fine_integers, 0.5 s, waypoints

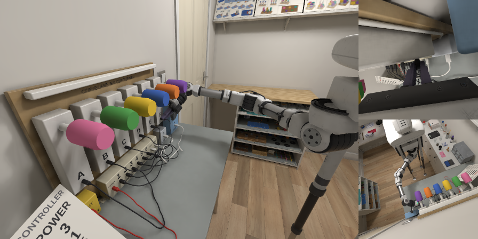R 916 -129 1004, 41 68 -61, -1 -67 -75, 12. Base. Camera 503 604 1391, 36 -83 -43, -92 -39 -2
91584,-12905,100383,-22613,2264,-4755,1188,0,0,0

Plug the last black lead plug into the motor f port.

91679,-12914,100288,-22627,2266,-4731,2488,-1,0,1
